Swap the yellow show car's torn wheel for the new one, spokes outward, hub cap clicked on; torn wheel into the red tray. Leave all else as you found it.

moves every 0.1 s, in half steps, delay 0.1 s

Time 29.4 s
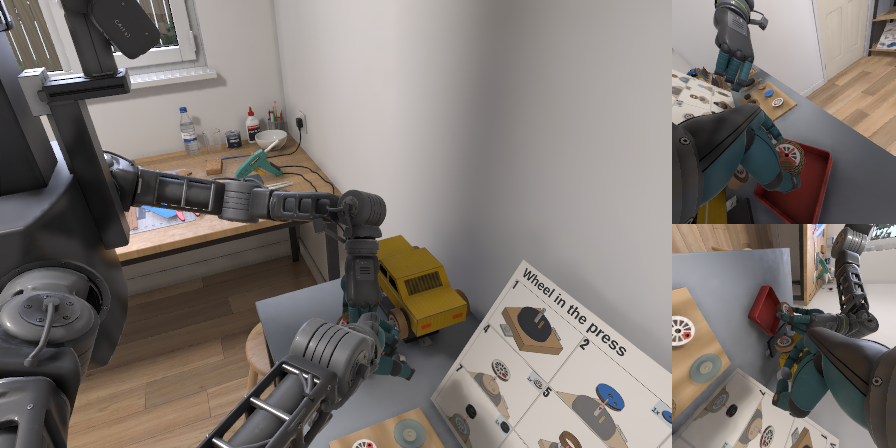C531 R519634367576563517466517592005t518532606i519560608m506545563r490543556e441588265 L498651406482598498485500599035t515489624i514423625m506455563r489458556e436623483

hold
L501518504
L500536508
L500542506
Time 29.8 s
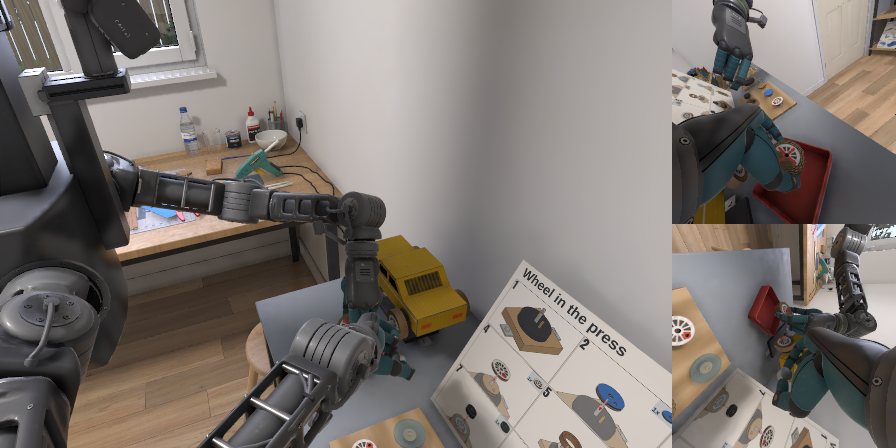C531 R519634367576563517466517592005t518532606i519560608m506545563r490543556e441588265 L498653407482598498485500599035t515489624i514423625m506455563r489458556e436623483

L499536502
L502532501
L502528501
L500522500
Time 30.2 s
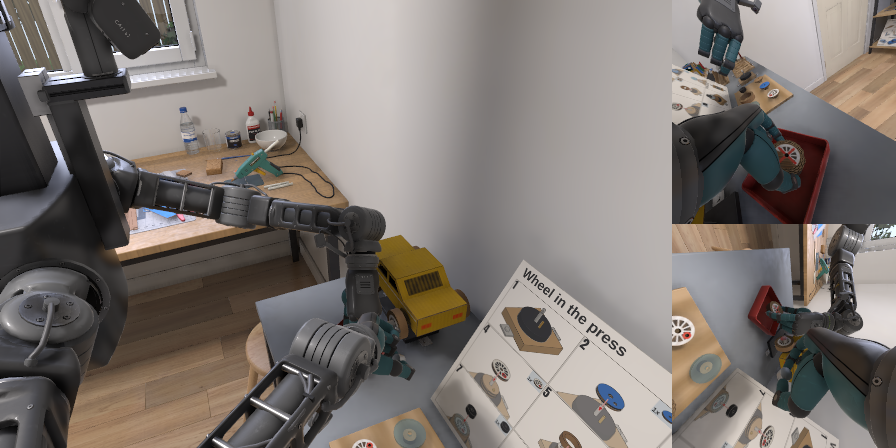C531 R519634367576563517466517592005t518532606i519560608m506545563r490543556e441588265 L498661407482598498485500599035t515489624i514423625m506455563r489458556e434626483

L500514500
L500508500
hold
hold
